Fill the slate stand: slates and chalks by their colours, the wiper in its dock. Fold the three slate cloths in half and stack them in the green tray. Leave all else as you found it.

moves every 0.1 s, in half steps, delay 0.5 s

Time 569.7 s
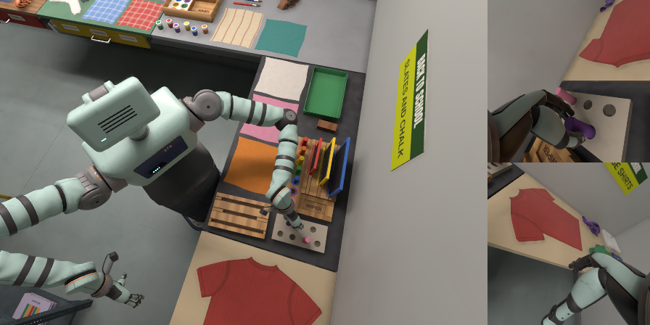C569 R389724214492599509566512426081t513490603i518589604m503590605e327627247 L532749272500600501428500570027t513481605i518441606m504442606e527700362

Lt500493498i500504499m500501499
Lt501488496i499506497m500502498
Lt501487496m500504498
Li499508497m500505498
hold
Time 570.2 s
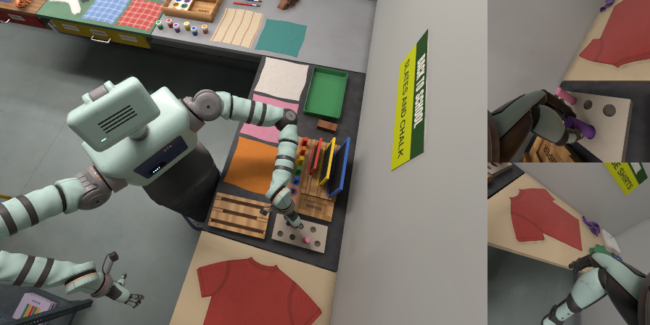C569 R389724214492599509566512426081t513490603i518589604m503590605e327627247 L532749272500600501428500570017t513478605i518448606m504448606e527700362

Lt501489497
hold
L500492503
L500482503
L498474501
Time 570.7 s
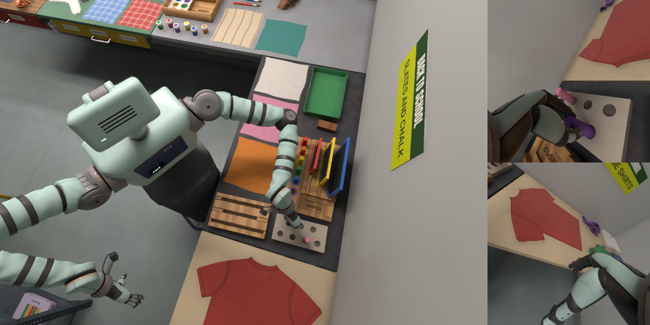C569 R389724214492599509566512426081t513490603i518589604m503590605e327627247 L532749272500600501428500570015t513476604i517447605m503448605e527700362

L500468500
L500458503
L501446507
L504450526
L510468558
L513484581498500501500
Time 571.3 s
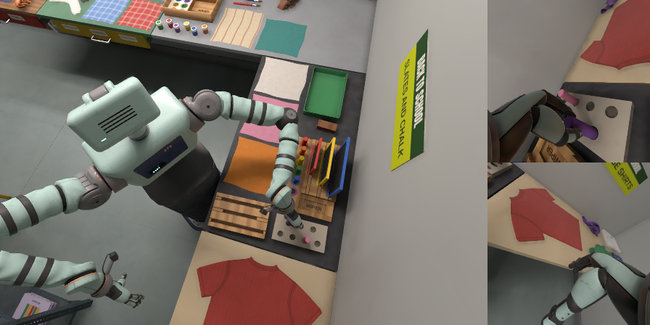C569 R389724214492599509566512426081t513490603i518589604m503590605e327627247 L532744272500600501428500570015t513476604i517447605m503448605e528697362

L516492589
L515498592
L516498589
L512504576
L508516559
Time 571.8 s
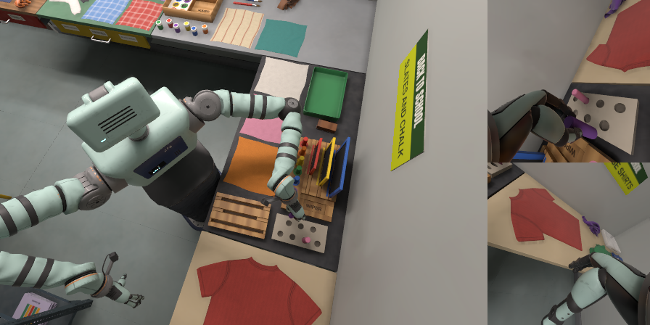C569 R389724214492599509566512426081t513490603i518589604m503590605e327627247 L534735283500600500428500570015t513476604i517447605m503448605e529690374

L506522537
L503522516
L501516504
L498506501
hold
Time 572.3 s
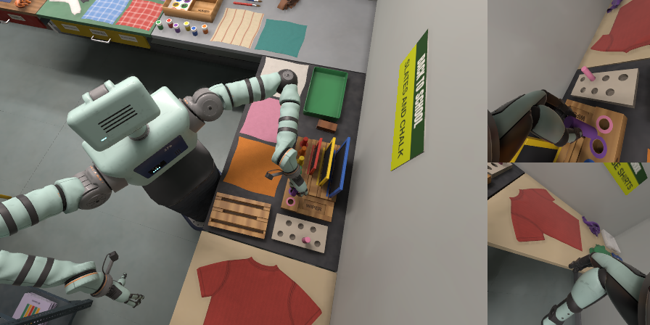C569 R389724214492599509566512426081t513490603i518589604m503590605e327627247 L538736304500600500429500570015t513476604i517447605m503448605e525680395

hold
hold
L498502501
L498508501499500498500
L500508503t500489497
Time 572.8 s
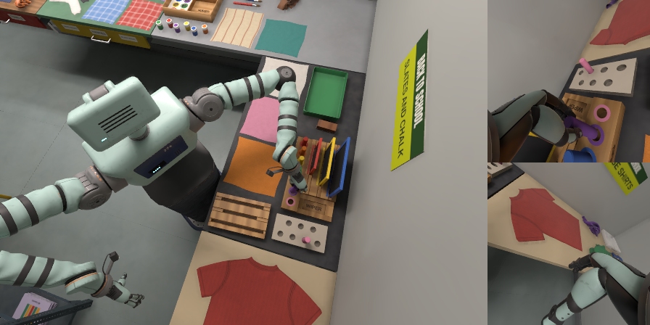C569 R389724214492599509566512426081t513490603i518589604m503590605e327627247 L538740306500600500428500570015t513476604i517447605m503448605e524681396

L497508503
L497510503
L498512501
L498514501
L498514501
L498514501
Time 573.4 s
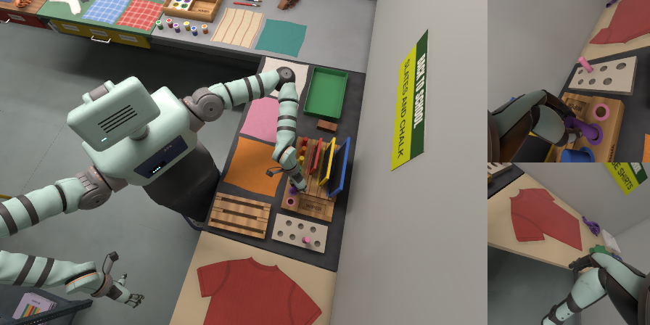C569 R389724214492599509566512426081t513490603i518589604m503590605e327627247 L538743306500600499428501570015t513476604i517447605m503448605e524683396

L498514501
hold
L498500501
hold
hold
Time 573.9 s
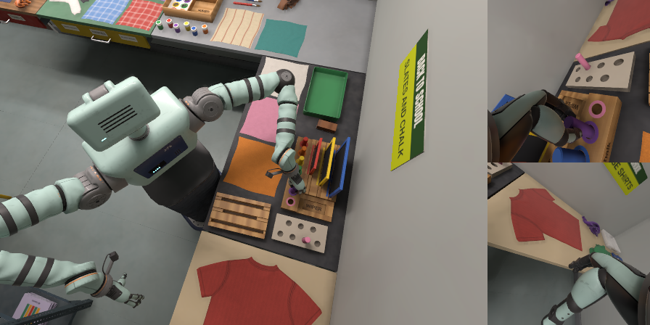C569 R389724214492599509566512426081t513490603i518589604m503590605e327627247 L538747306500600499429501570015t513476604i517447605m503448605e524686396

Lt500491498i500506499m500503499
Lt500497500i500502500m500501500
Lt500501500i500499500m500499500
L500500503t500501500i500498500m500498500
Lt500501500i500498500m500498500
Lt500502500i500497500m500497500
Lt500506500i500494500m500493500
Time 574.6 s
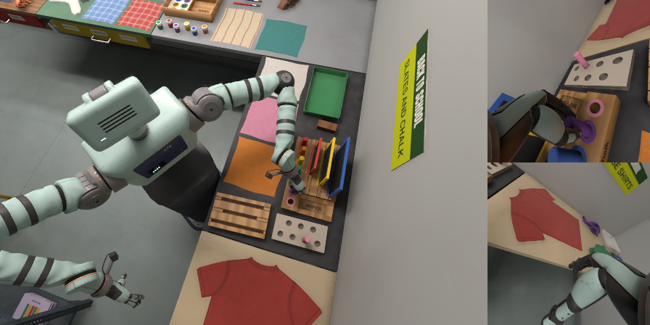C569 R389724214492599509566512426081t513490603i518589604m503590605e327627247 L538748306500600499429501570016t512477605i518447606m503448605e524686395

Lt500507500i500492500m500491500
hold
hold
hold
hold
hold
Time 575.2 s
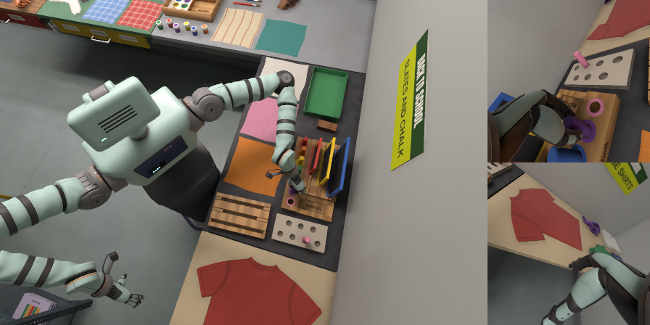C569 R389724214492599509566512426081t513490603i518589604m503590605e327627247 L538749306500600500428501570026t512481605i518442606m503442605e524686396

hold
L498486501
L498474501
L498460501
L497450500
L498444491
L502446480
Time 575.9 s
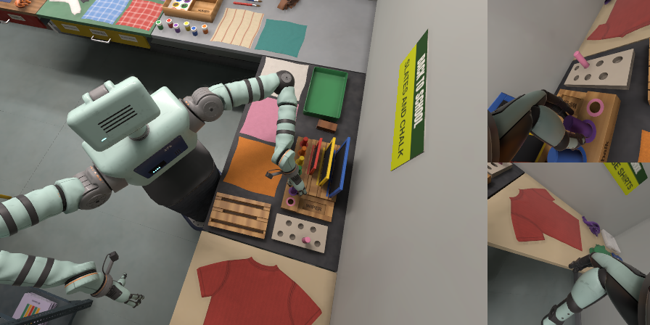C569 R389724214492599509566512426081t513490603i518589604m503590605e327627247 L538748306500600500428501570035t512485605i518437606m503437605e524686396

L506464455
L511484430e521528432
L515494419
L515496416
L515498416
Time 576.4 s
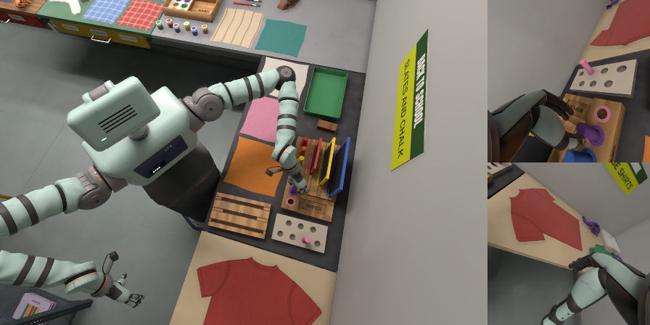C569 R389724214492599509566512426081t513490603i518589604m503590605e327627247 L538736305501600499429501570035t512485605i518437606m503437605e525680395

L514498417i500499500m500499500
L514498417
L514498417
L514498417
L513502423500500497500
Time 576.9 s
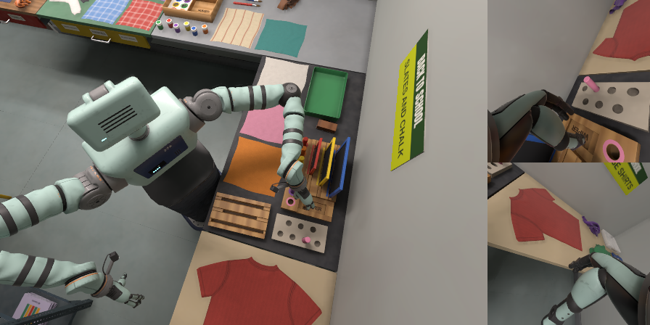C569 R389724214492599509566512426081t513490603i518589604m503590605e327627247 L542733284500600500429500570035t512485605i518437606m503437605e529688374

L510518444
L506532466m500501500
L504534486
L502534499i500501500
L500534503
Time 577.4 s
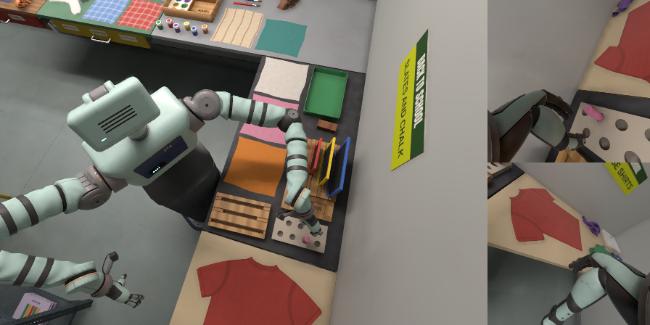C569 R389724214492599509566512426081t513490603i518589604m503590605e327627247 L546734261500600501429499570036t512485605i518436606m503436605e527692350

L500532503
L498526501
L500522503
L500510503
hold
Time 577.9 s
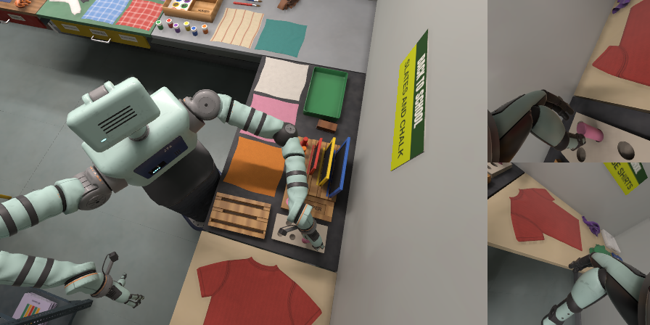C569 R389724214492599509566512426081t513490603i518589604m503590605e327627248 L548743254501600501429500570036t512485605i518436606m503437605e525697345

hold
hold
Lt501496500i500504500m500503500
Lt501494500i500506500m500505500
Li500506500m500505500
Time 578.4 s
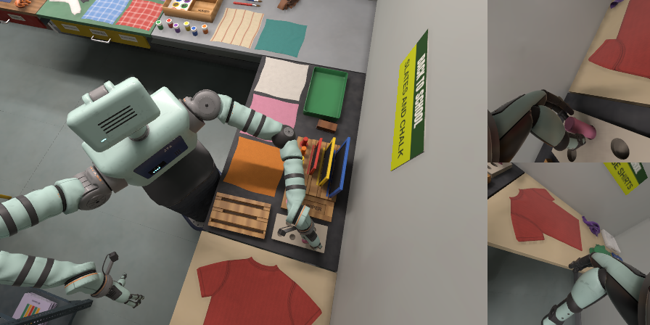C569 R389724214492599509566512426081t513490603i518589604m503590605e327627248 L548749254501600500429500570036t512485605i518437606m503437605e524700345

Lt500495500i500506500m500505500
Lt500495500i500506500m500505500
Lt500495500i500506500m500505500
Lt500495500i500507500m500506500
Lt500500499i500501500m500506500
Li500501499m500506500
Lt500496499i500504498m500501499
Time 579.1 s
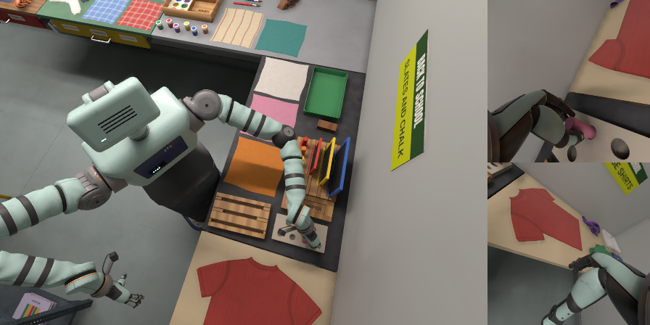C569 R389724214492599509566512426081t513490603i518589604m503590605e327627248 L548749254501600500429500570023t513479605i518444606m503443605e524700345

Lt500491498i500507498
Lt501487498i500508499m500501499
hold
Li499508498m500503499
Lt501490498i499509497
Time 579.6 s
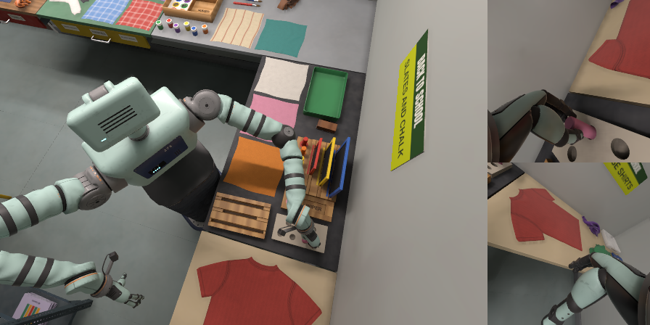C569 R389724214492599509566512426081t513490603i518589604m503590605e327627248 L548748254501600500429500570017t513479605i518448606m503450606e524700345

hold
hold
L500488503
L500478503
L500472500
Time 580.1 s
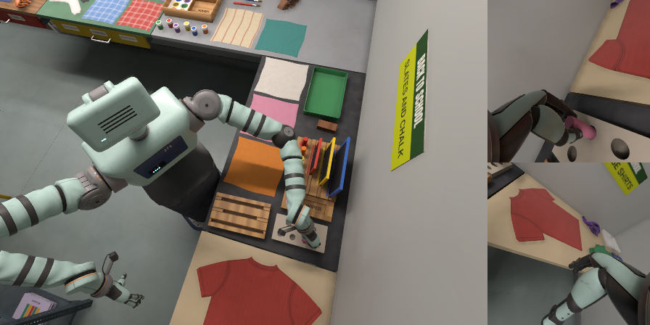C569 R389724214492599509566512426081t513490603i518589604m503590605e327627248 L548748254501600500429500570015t512476605i518448606m503449606e524700345

L498466501
L498454504
L496446511
L487458537t503489497
L479474565
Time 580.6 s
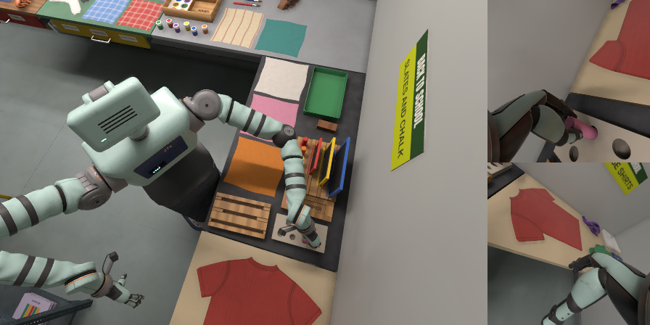C569 R389724214492599509566512426081t513490603i518589604m503590605e327627248 L548746254501600500429500570015t512477605i518449606m503449605e524698345

L477486580500498503500t503487497i499509497m501503499e517484575
L473496586i499510497e512482579
L473500586t502486496
L472498584
L471498583
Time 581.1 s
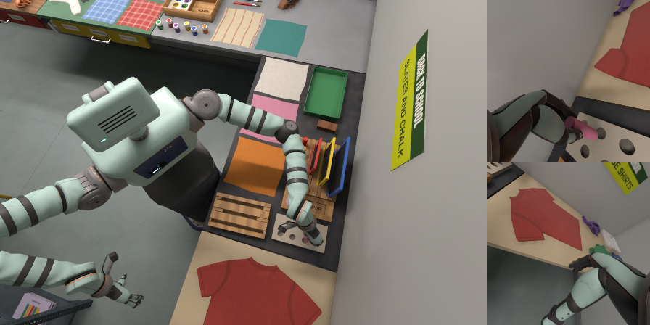C569 R389725214492599509566512426081t513490603i518589604m503590605e327627248 L546735259501600500429501570015t512477605i518449606m503449605e527694353

L474500580
L479512565
L485522544
L494524524
L497520508
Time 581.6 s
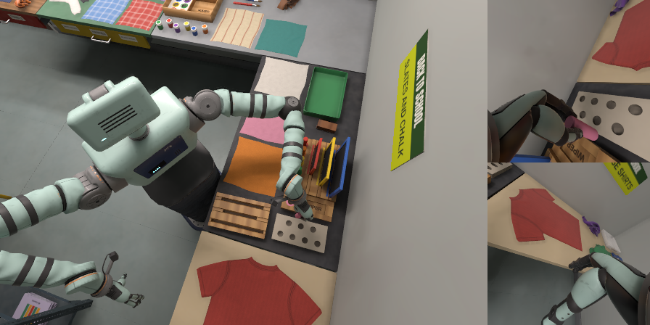C569 R389724214492599509566512426081t513490603i518589604m503590605e327627247 L539734282501600499428501569015t513476605i519448606m504449605e529688376

L498512501
hold
hold
hold
L500498503497500500500
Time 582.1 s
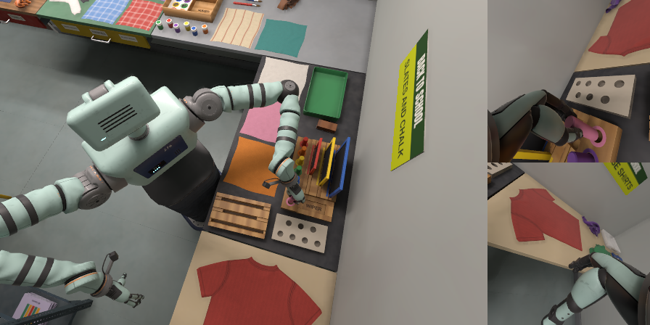C569 R389724214492599509566512426081t513490603i518589604m503590605e327627247 L535739295500600500428500569015t513476605i519448606m504449605e527688385

L500502503493500498500
L500504503493500498500
L498504504493500498500
L500504503
L500506503i498511496m500504498
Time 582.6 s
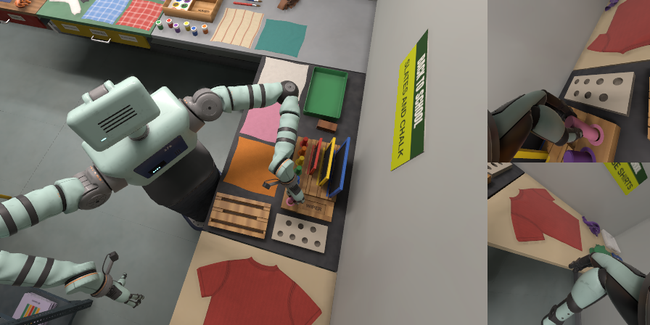C569 R389724214492599509566512426081t513490603i518589604m503590605e327627247 L535740295500600499428500569015t513476605i519448606m504449605e527688385

L500510503
L498512501
L498512501
L498514501
L498514501
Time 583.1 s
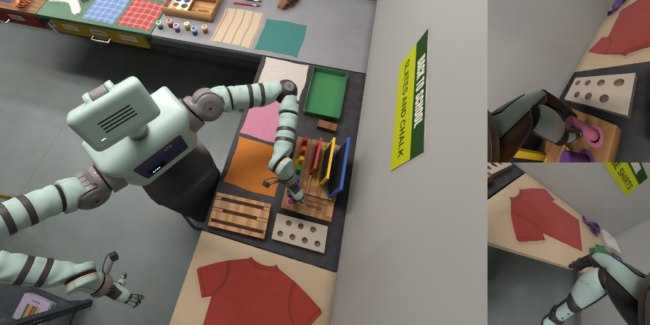C569 R389724214492599509566512426081t513490603i518589604m503590605e327627247 L535743295501600495428505569015t513476605i518448606m504449605e526689387

L498512501
hold
hold
L498500501t501490497i500508497m500502499
Lt500497499i500503499m500501500
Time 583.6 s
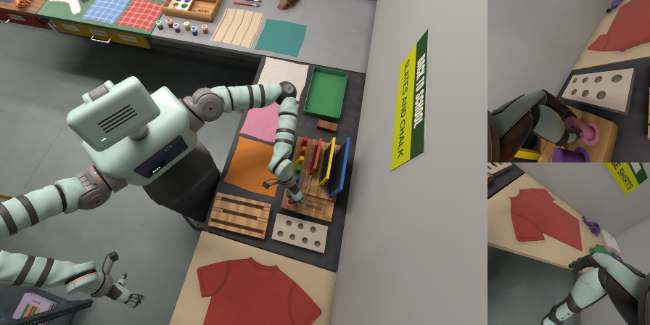C569 R389724214492599509566512426081t513490603i518589604m503590605e327627247 L535747295501600495428504569015t513477605i517449606m503450605e526692387

Lt500501500i500499500m500499500
Lt500501500i500499500
Lt500502500i500498500m500498500
Lt500502500i500498500m500497500
Lt500505500i499493500m500493500
Lt500508500i500489499m500490500
Lt500505500i500492499m500491500
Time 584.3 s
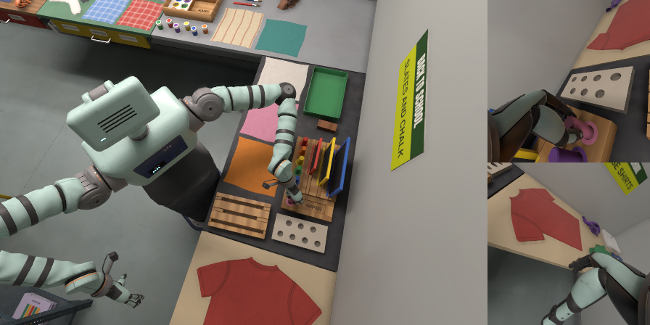C569 R389724214492599509566512426081t513490603i518589604m503590605e327627247 L535748295501600495428504569017t513478605i517447606m503449605e526693387

hold
hold
Lt500499500
hold
hold
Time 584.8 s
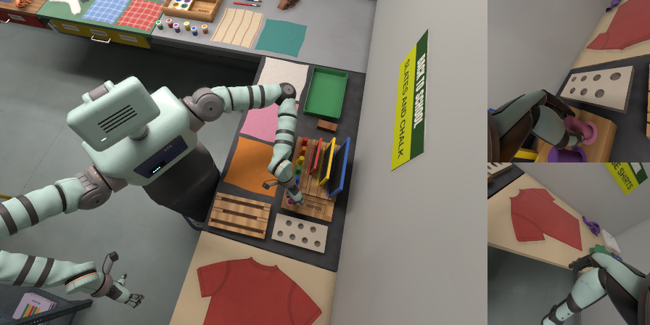C569 R389724214492599509566512426081t513490603i518589604m503590605e327627247 L535748295501600495428504569032t513484605i517439606m503440605e526693387

L498486501
L498472501
L498460501
L500450503
L498444504
L499444508t500502500i500498500m500498500
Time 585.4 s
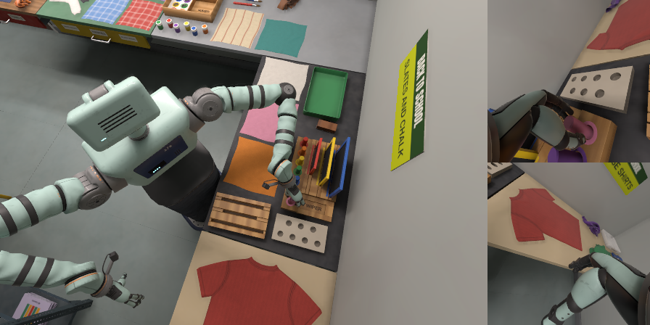C569 R389724214492599509566512426081t513490603i518589604m503590605e327627247 L535747295501600495428505569035t513485605i517437605m503437605e526692387

L505446525500496500500
L511454543500494500500t500502500m500498500
L518472564501490502500t500504500i500497500m500497500
L521488580501488502500t500502500i500498500m500498500
L522494584501488502500t500505500i500495500m500495500
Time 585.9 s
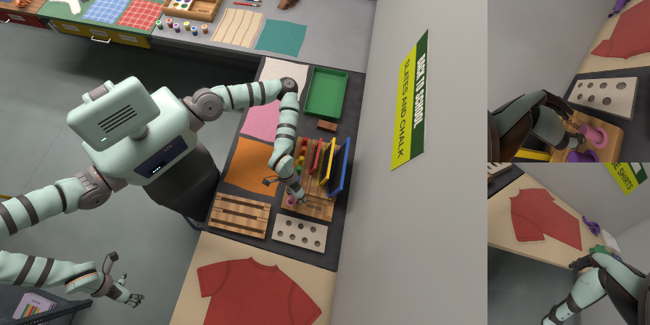C569 R389724214492599509566512426081t513490603i518589604m503590605e327627247 L535734295502600495428505569035t513485605i517436605m503436605e527685388

L522498584503486500500t500502500i500498500m500498500
L520498583503486500500t500506500i500494500m500494500
L522498584503486500500t500502500i500498500m500498500
L522496584501486502500t500507500i500494500m500494500
L520496585501488502500t500503500i500498500m500498500
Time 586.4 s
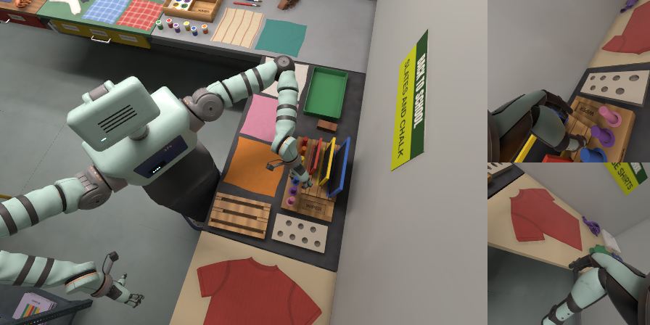C569 R389724214492599509566512426081t513490603i518589604m503590605e327627247 L540728313501600495422504562043t513488605i517433605m503432605e521668403

L520496585503488500500t500507500i500493500m500493500
L522496584503486500500t500503500i500497500m500497500e461450507
L522498584503486500500t500507500i500493500m500493500e464462507
L523498583503488500500t500504500i500497500m500497500
L527500582503488503500t500507500i500494500m500494500
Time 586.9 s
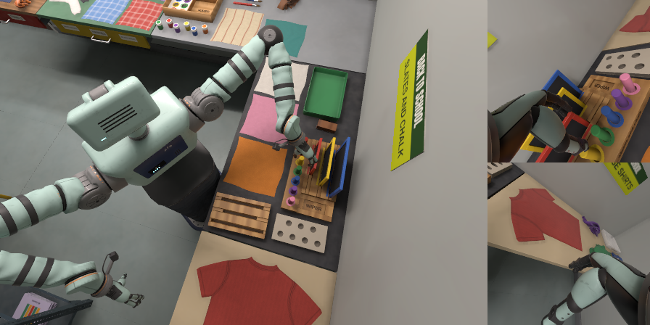C569 R389724214492599509566512426081t513490603i518589604m503590605e327627247 L546728336501600497414503552056t512495605i517426605m503426605e508646411

L533502579501488502500t500504500
L542504574502490499500t500505499i500495500m500495500
L550504571503494500500i500497500m500496500
L556508563503496500500t500503499i500497499m500496500
L561508556502496499500t501503499
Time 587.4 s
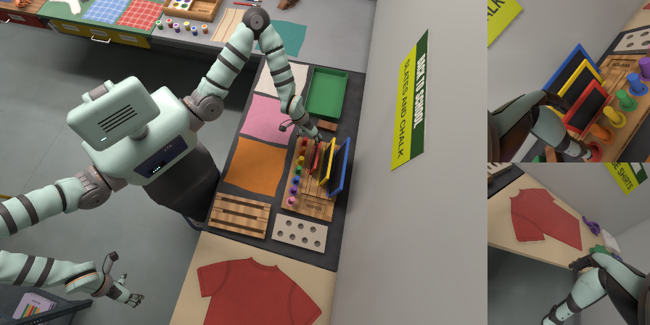C569 R389724214492599509566512426081t513490603i518589604m503590605e327627247 L553728359500600499409501541071t512503605i518419605m503419605e498635412

L565508552m501498500
L567508545t500501500e545508438
L564514538t500501500i500495499m500498500e545528457
L560522536t500499500i500497499m500500499
L543536529t500501500i500496499m500499500
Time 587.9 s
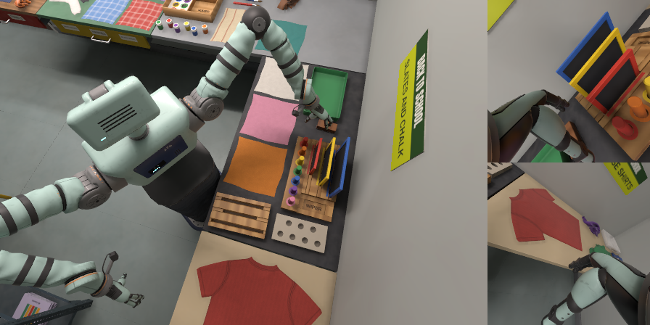C569 R389724214492599509566512426081t513490603i518589604m503590605e327627247 L568731378500600500406500535080t512508604i518415605m503413605e501634407

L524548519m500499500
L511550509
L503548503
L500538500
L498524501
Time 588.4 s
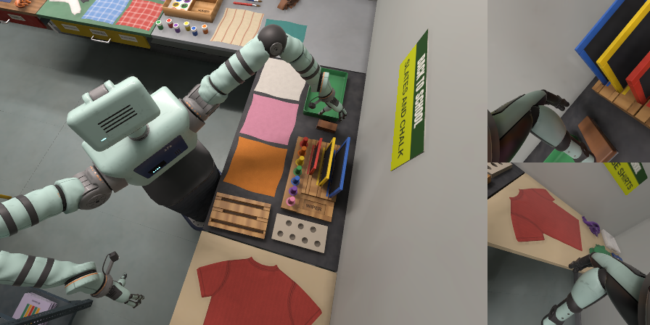C569 R389724214492599509566512426081t513490603i518589604m503590605e327627247 L584738388499600500406499535080t513509604i518412605m503412605e513642397

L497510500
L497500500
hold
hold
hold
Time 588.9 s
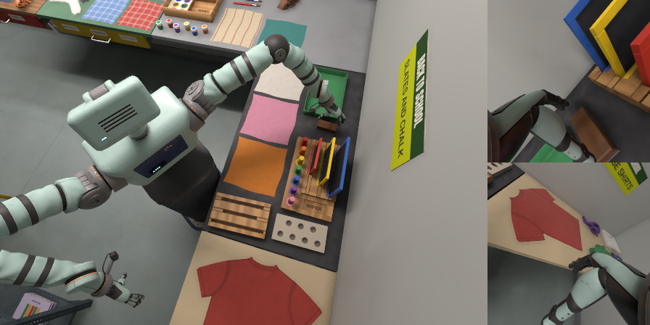C569 R389724214492599509566512426081t513490603i518589604m503590605e327627247 L586750389500600500406500535080t512511603i517412605m503410605e515653402

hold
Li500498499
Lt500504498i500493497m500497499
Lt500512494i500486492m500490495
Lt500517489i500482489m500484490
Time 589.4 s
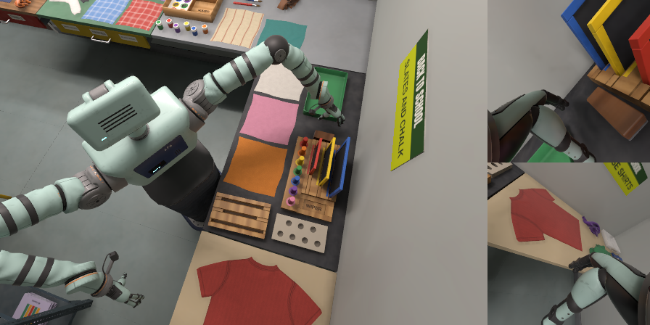C569 R389724214492599509566512426081t513490603i518589604m503590605e327627247 L586751389500600500406500535080t512511603i517412605m503410605e515654403

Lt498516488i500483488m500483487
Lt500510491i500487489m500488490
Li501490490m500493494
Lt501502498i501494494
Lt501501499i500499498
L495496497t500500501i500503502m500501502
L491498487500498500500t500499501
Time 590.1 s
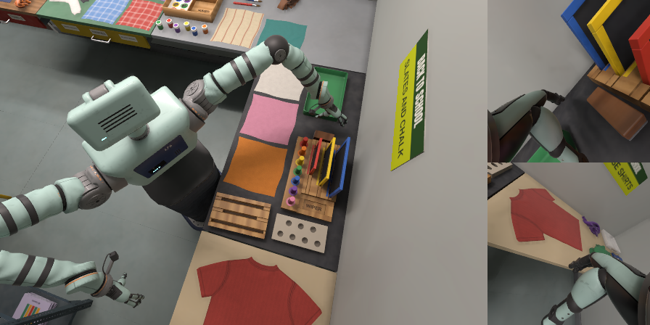C569 R389724214492599509566512426081t513490603i518589604m503590605e327627247 L586751389500600500406500535080t512529591i517393595m503392593e515654403

L488502476t500496504i500505504m500504504
L486504468500496500500t500498501i500502501m500501500
L483504462500496500500t500500499i500501501m500503501
L482506460500496500500t500497502i500504503m500505503
L482506463500496500500m500505504
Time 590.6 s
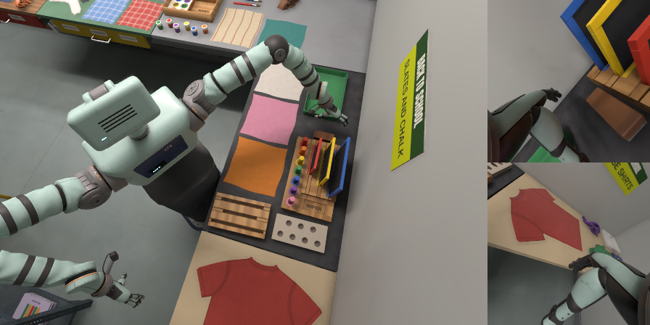C569 R389724214492599509566512426081t513490603i518589604m503590605e327627247 L585751388500600500406500534080t513530590i518391591m503390592e515654403

L485502470i500505504m500504504
L489500481t500498502m500503502
L494498490t500498502
Lt500497502
Lt500500499i500502501m500501501
